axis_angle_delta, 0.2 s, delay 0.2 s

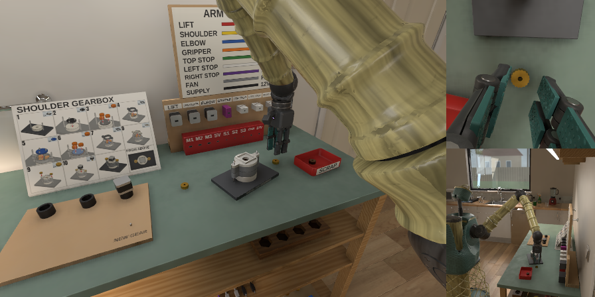R 16 -794 894, 0 0 -100, 17 -98 0, 32. Camera 365 -162 1263, -20 -86 -47, -97 24 -3

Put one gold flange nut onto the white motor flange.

position: -0.2 0.1 -2.9; rotation: 0.03 0.07 1.00 0.1
